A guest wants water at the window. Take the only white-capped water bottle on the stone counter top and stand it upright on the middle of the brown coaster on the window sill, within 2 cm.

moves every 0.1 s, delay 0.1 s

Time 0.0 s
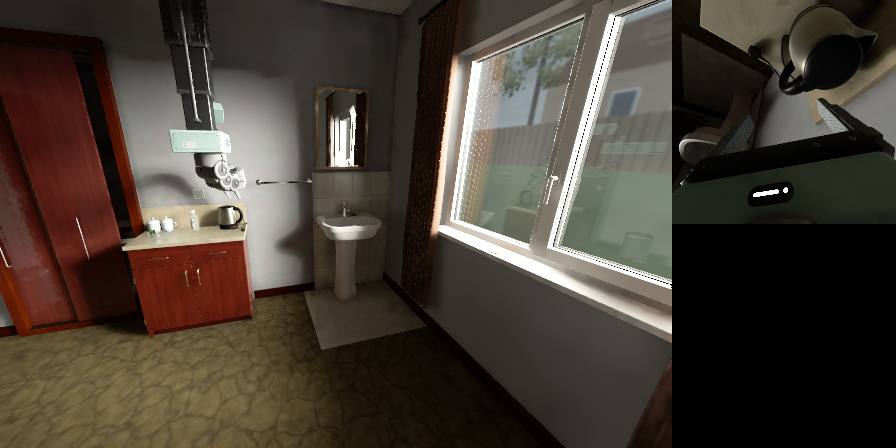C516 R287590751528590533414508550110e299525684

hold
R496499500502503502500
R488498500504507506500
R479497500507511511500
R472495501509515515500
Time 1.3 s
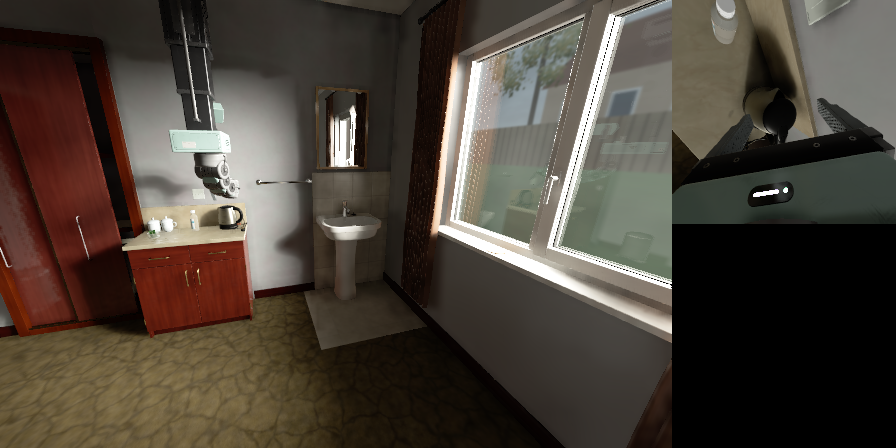C516 R248584748491587548489452587110e284542673

R455492489497524526500e480508490
R455491487495524527500e481508490
R454492485493524526500e481507489
R455493483491524526500e483505492
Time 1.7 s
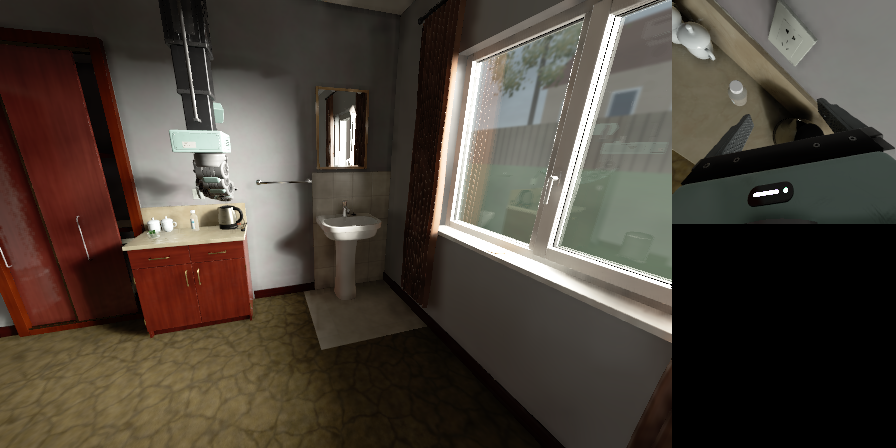C516 R232580744477584549533459585110e274546668

R458491484491522524500
R464493485491519520500
R471494488492515515500
R479495491494512511500
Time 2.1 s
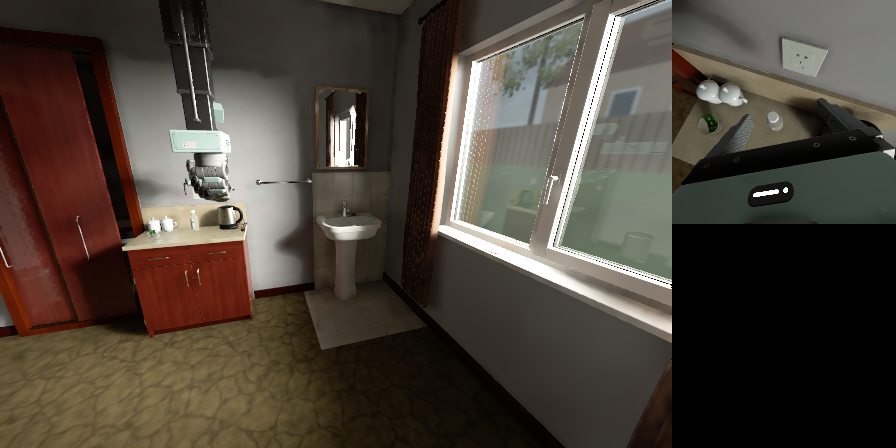C516 R212577736464580548571491570110e267548664

R488497495496507507500
R494500497
hold
R500500499500500500500
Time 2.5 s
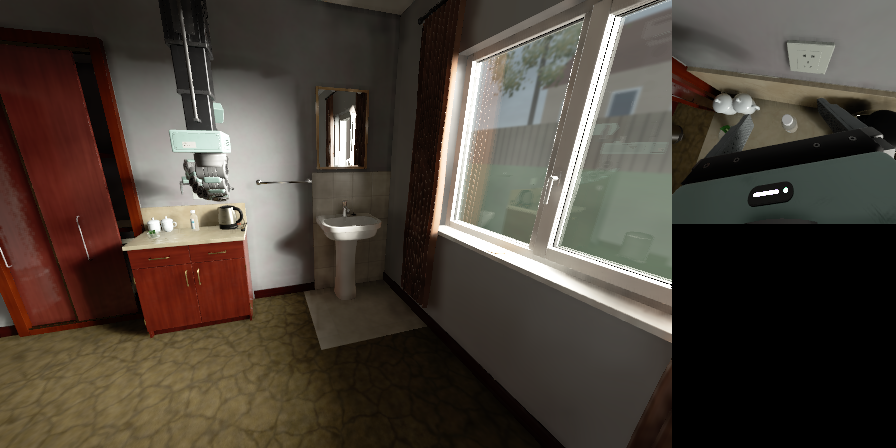C516 R208576734462579547577500563110e265547664

hold
hold
R500502501
R500508501e500507501
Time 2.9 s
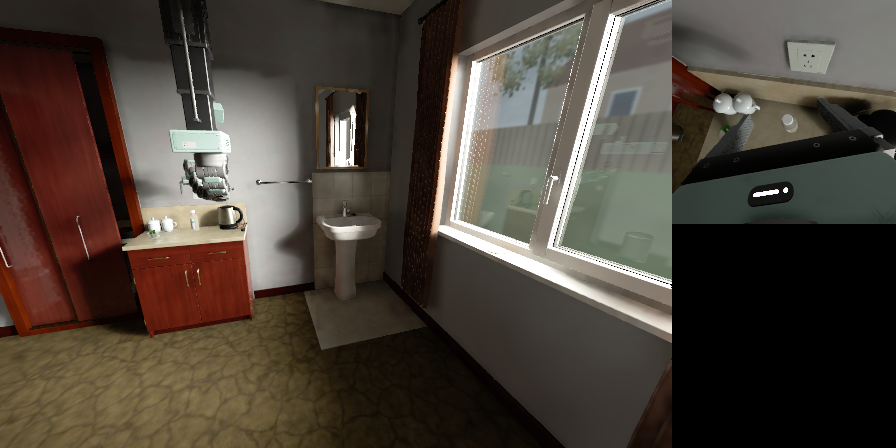C516 R208576734462579547577500563110e265547663

R500515500e500515500
R500522499e500521499
R500523500e500522499
R501521500e500521499
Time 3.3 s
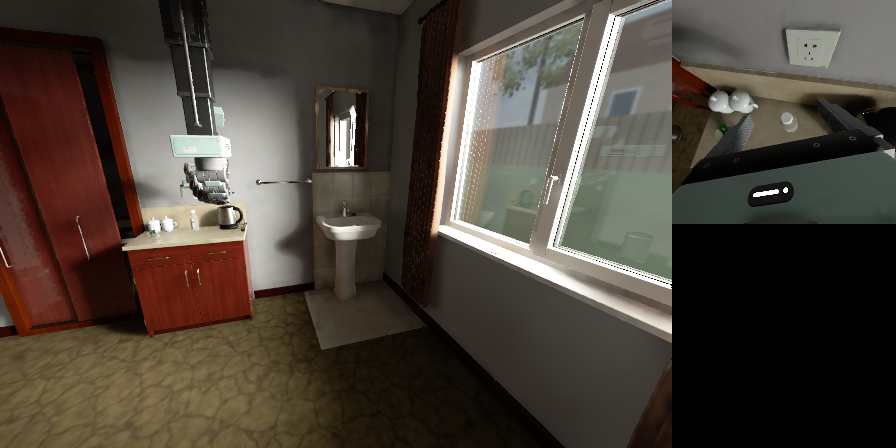C516 R208584734462579547577500563110e265553663

R501519500e500520500
R500520500e500521500
R500522500e500522500
R500522500e500522500
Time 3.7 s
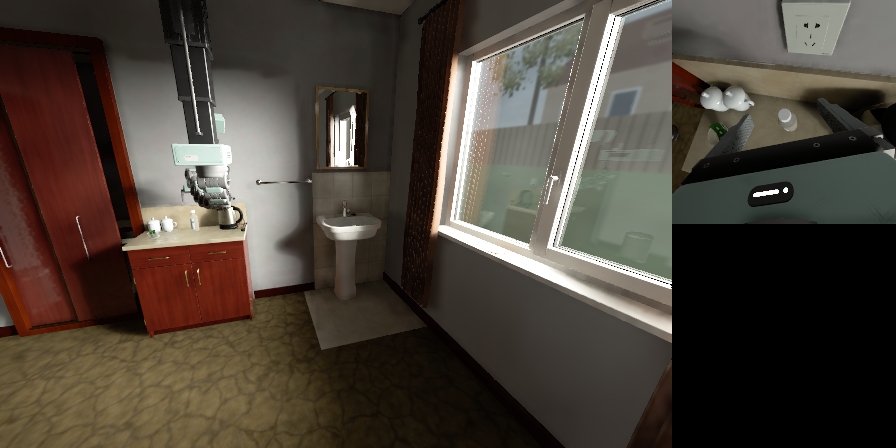C516 R208593734462579547577500563110e265562663

R500521500e500521500
R500520500e500520500
R500519500e500519500
R500517500e500518501
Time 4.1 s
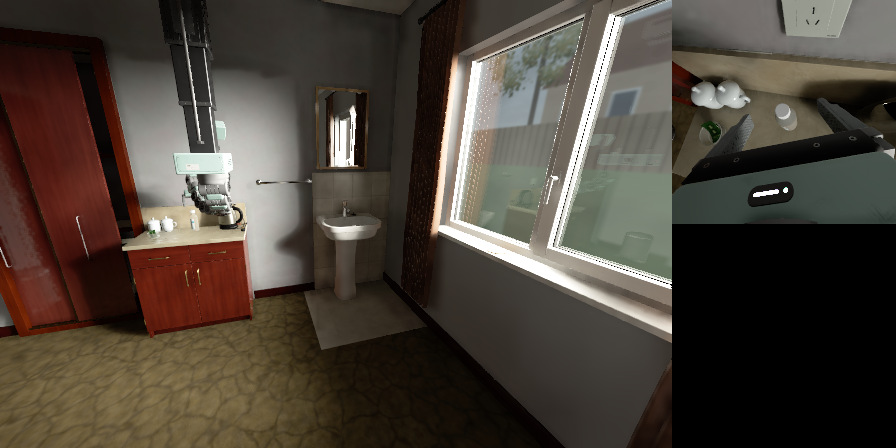C516 R208602734462579547577500563110e265571663

R500512500e500514502
R500506500
hold
hold
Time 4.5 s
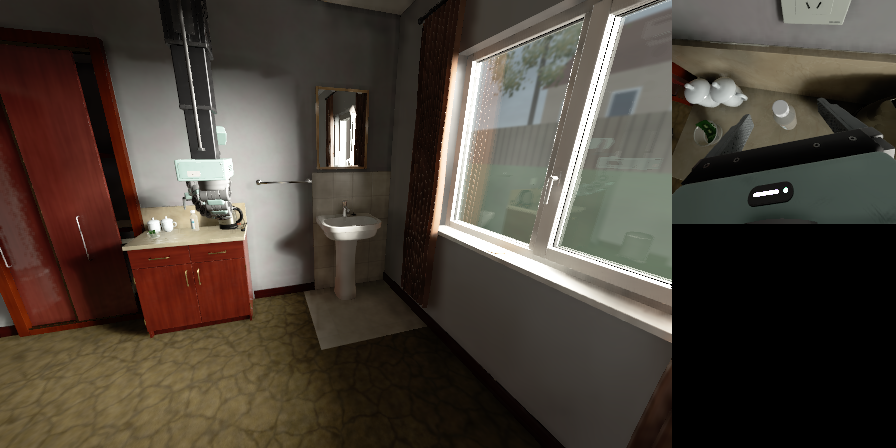C516 R208606734462579547578500563110e265577664

hold
hold
R500511498
R500524496500500500496
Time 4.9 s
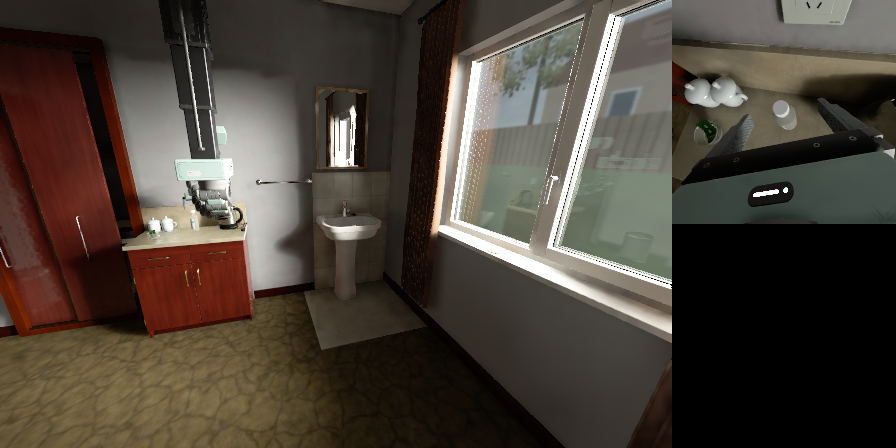C516 R208606734462579547577500563110e265577664

R498535496500499500500
R494540500
R490541508
R486535514
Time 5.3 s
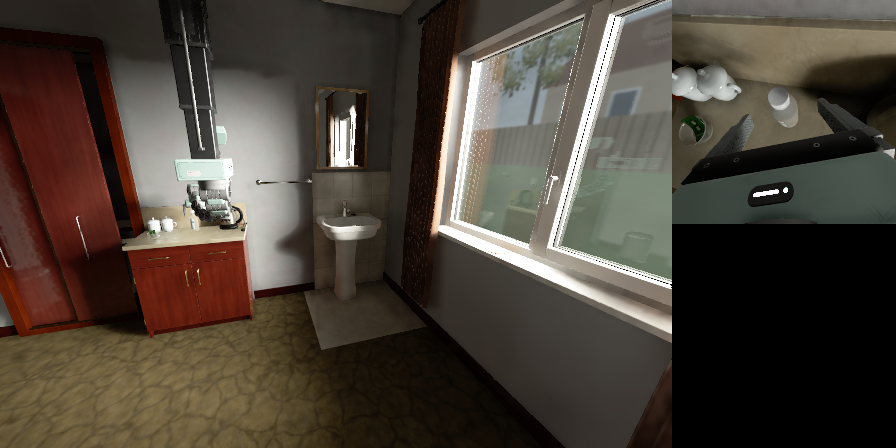C516 R207620733461580546577500564110e264587660

R487528516501500500496
R489523514
R491518510500500501496
R494511507
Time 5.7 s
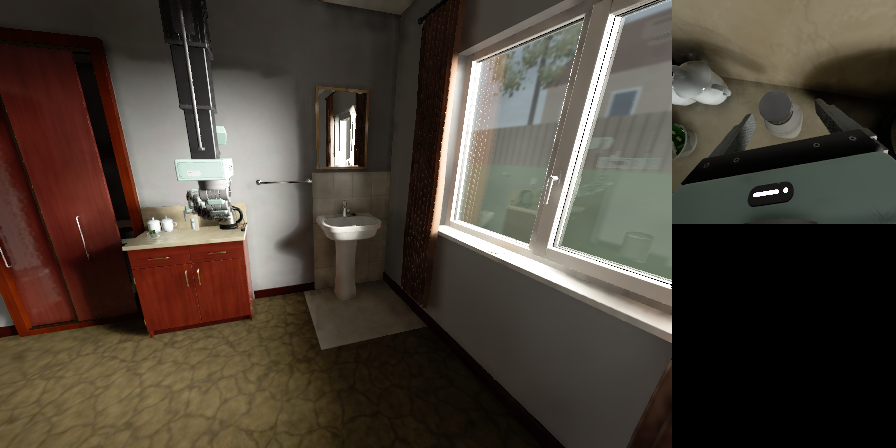C516 R201634740462580547577499564099e265590666

R497505504500500501496
hold
R500499500501500500496
hold
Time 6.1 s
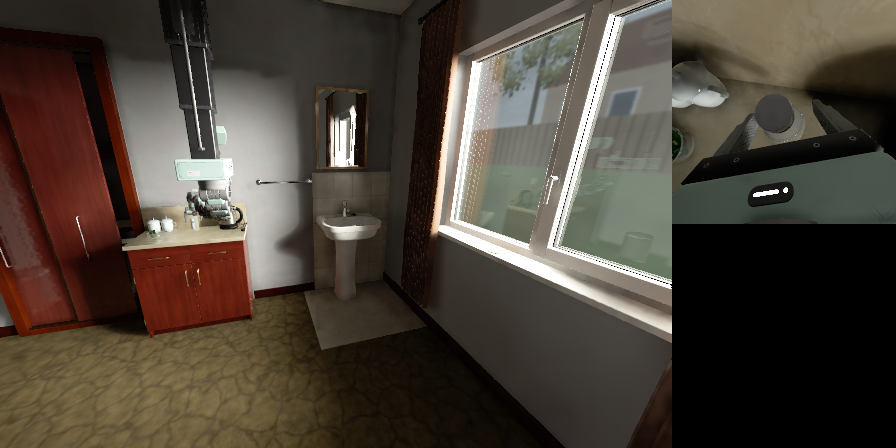C516 R200636741461580547577500564091e265590668

R500500500500500500496
hold
R501500501500500500496
R500500500
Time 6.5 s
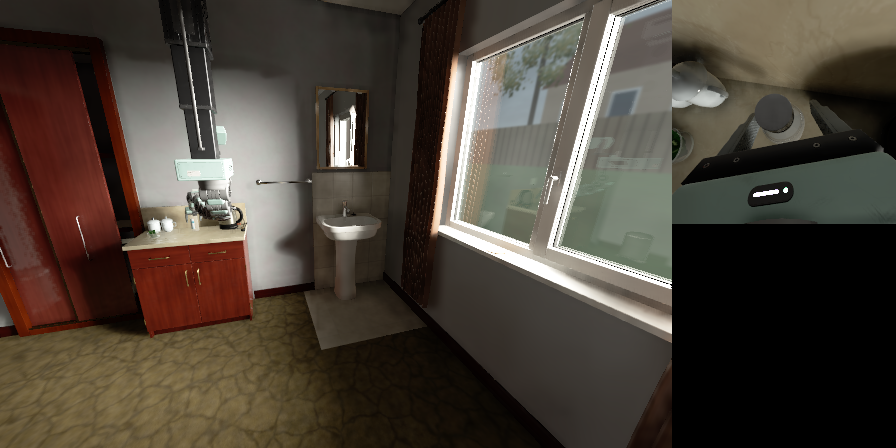C516 R200636741462580547577500564083e265590667

R500500500500500500496
hold
R500500500500500500496
hold
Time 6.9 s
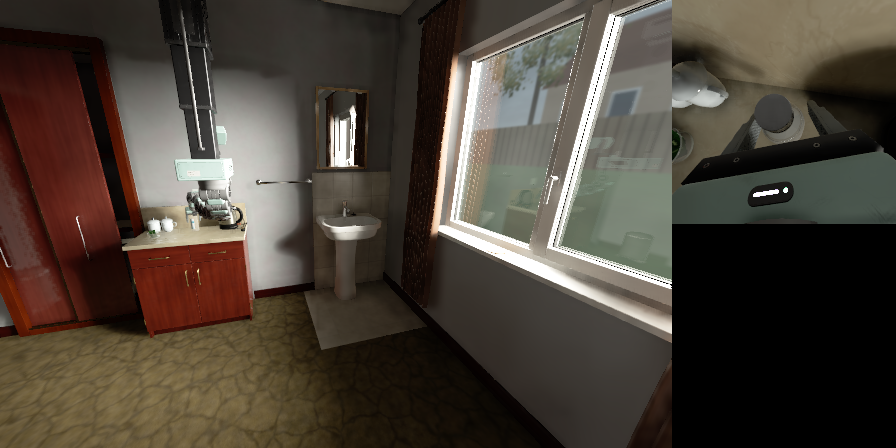C516 R200636741462579547577500564075e265590667

R500500500500500500496
hold
R500500500500500500496
hold
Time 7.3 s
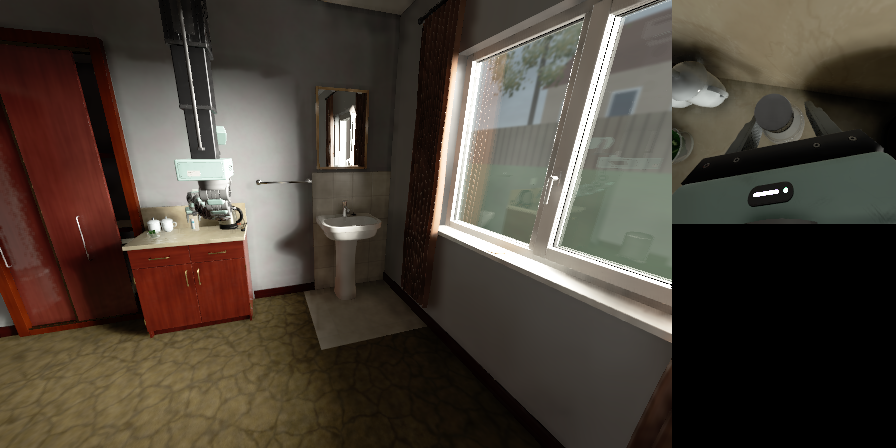C516 R200636741462579547577500564067e265590667

R500500500500500500496
hold
R500500500500500500496
hold
